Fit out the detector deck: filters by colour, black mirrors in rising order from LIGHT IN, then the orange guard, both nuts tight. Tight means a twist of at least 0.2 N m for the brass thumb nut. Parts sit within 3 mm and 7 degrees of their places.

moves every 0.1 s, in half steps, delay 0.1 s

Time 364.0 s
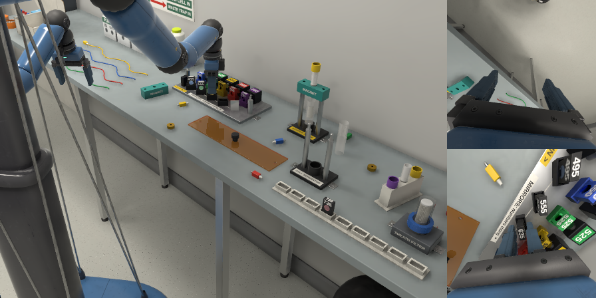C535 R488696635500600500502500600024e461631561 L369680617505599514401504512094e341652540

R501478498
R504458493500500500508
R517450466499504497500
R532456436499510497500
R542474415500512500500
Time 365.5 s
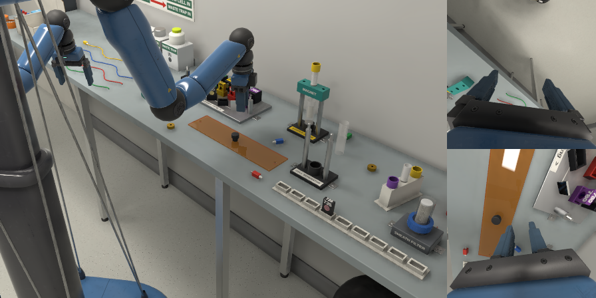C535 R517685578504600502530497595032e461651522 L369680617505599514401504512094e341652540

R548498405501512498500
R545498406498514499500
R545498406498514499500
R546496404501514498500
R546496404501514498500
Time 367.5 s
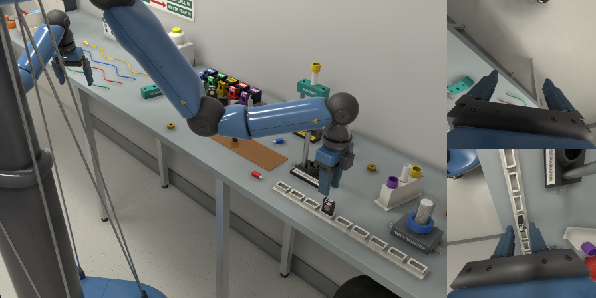C535 R567688478500600500571500570032e489640492 L369680617505599514401504512094e341652540

R501504498
hold
hold
hold
hold
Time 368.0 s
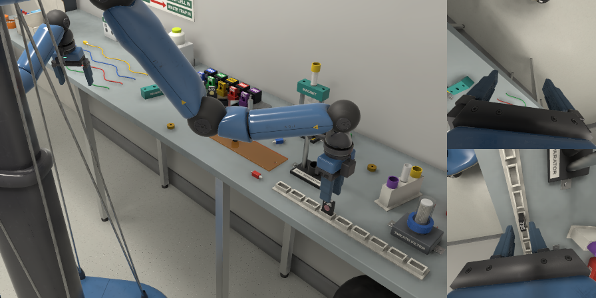C535 R567689477501600500572500570032e489640492 L369680618505599514401504512094e341652540

R502516501
R502532501500502500500
R502536501
R502532501
R500518500
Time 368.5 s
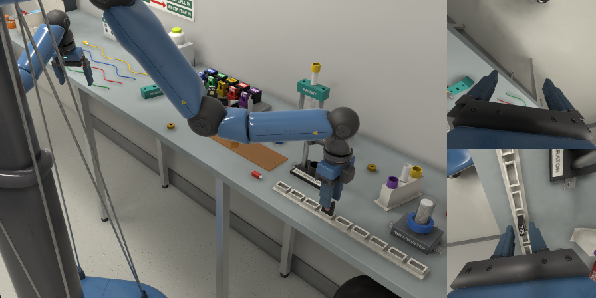C535 R568696477501600500572500569032e489640492 L369680617505599514401504512094e341652540

hold
R500500500
R500500500500500500468
hold
hold
hold
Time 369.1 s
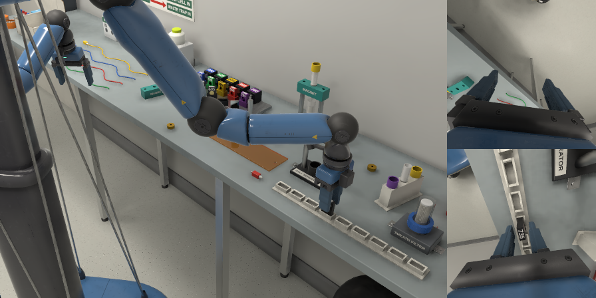C535 R568698477501600500572500569032e489640492 L369680617505599514401504512094e341652540

hold
hold
R499496502
R498478503
R495460509500498500500
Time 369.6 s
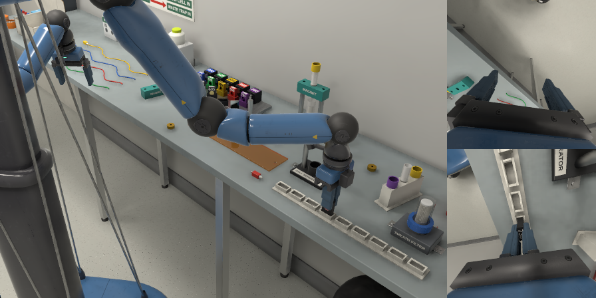C535 R567697478500600500572500569011e489640492 L369680617505599514401504512094e341652540

R482454536500494500500
R469456565501490498500
R461470584502488497500
R456482592502486497500
R455488594502486497500
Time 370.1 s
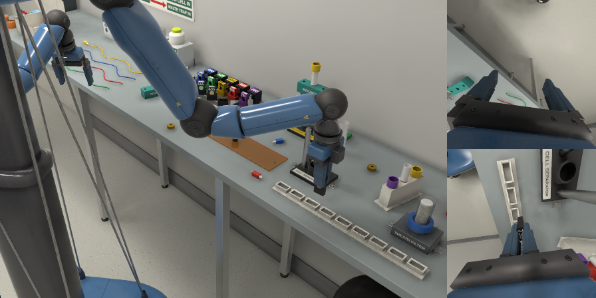C535 R560687493503600500566498575011e480646499 L369680617505599514401504512094e341652540

R457490595502486497500
R457492595501486498500
R458494593501484498500
R458496593501484498500
R460498594501486498500
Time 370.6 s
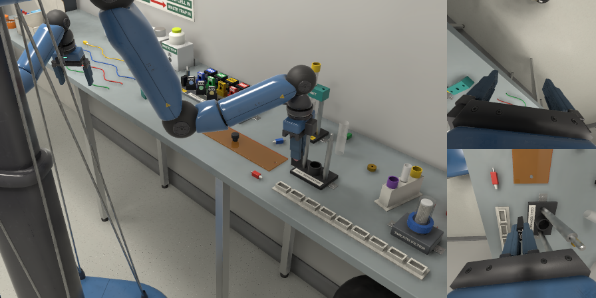C535 R548684519506600501555496584011e469651507 L369680617505599514401504512094e341652540

R459500596501486498500
R459500596501486498500
R458500593503486499500
R460502594502486501500
R459502596500486500500
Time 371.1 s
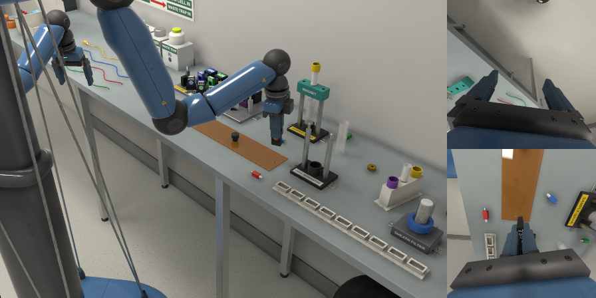C535 R538684543507600502544495590011e464652512 L369680617505599514401504512094e341652540

R459500596500484500500
R458500593499484502500
R456498592499486502500
R456496592501486503500
R456496592501486503500
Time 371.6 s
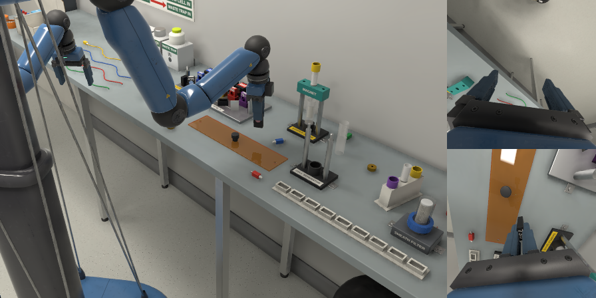C535 R524684572506600502530496595011e463650523 L369680617505599514401504512094e341652540

R456496592498486503500
R455494594498486503500
R455494594499486502500
R456496592501486503500
R456498592500484504500
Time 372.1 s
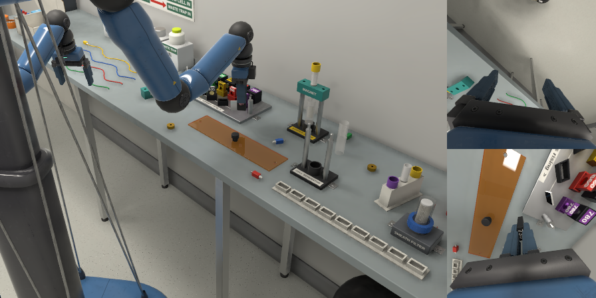C535 R512683598504600501517499599011e464645537 L369680618505599514401504512094e341652540

R456500592498484503500
R457508591499486502500
R463518585501488503500
R473528558501492503500
R488530530502496501500
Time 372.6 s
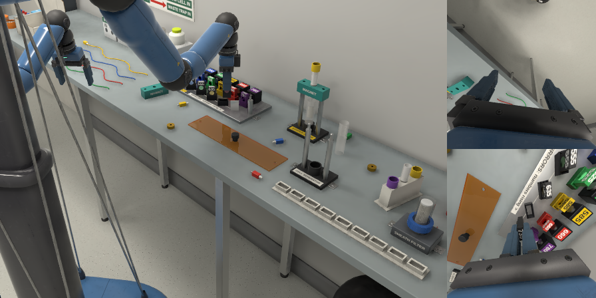C535 R500686622501600499503501600011e464636552 L369680618505599514401504512094e341652540

R497520510
hold
hold
hold
hold
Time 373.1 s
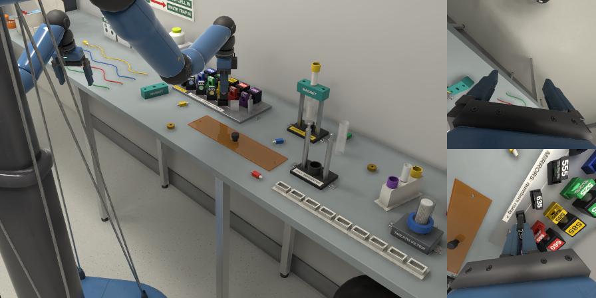C535 R499690625500600500502500600011e464636553 L369680617505599514401504512094e341652540

R497508501500498500500
R496518500
R496526500
R498528499
R500526500
